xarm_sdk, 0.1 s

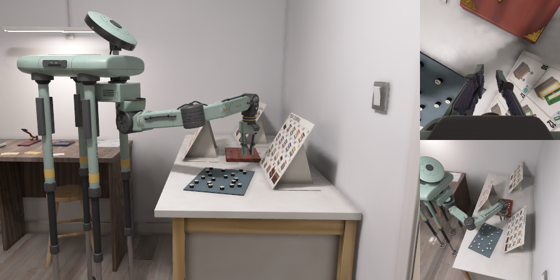R 744 196 80, 0 1 -100, 79 61 1, 25. Base. Camera 1022 -1515 462, -26 95 -19, 96 27 1
arm.set_servo_cartesian([743.8, 196.2, 80.5, 179.6, -0.2, 127.8])
arm.set_gripper_position(176)
base.move(0.0, 0.0, 0.0)

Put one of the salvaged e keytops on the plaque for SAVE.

arm.set_servo_cartesian([749.3, 131.4, 73.5, 180.3, 0.1, 125.8])
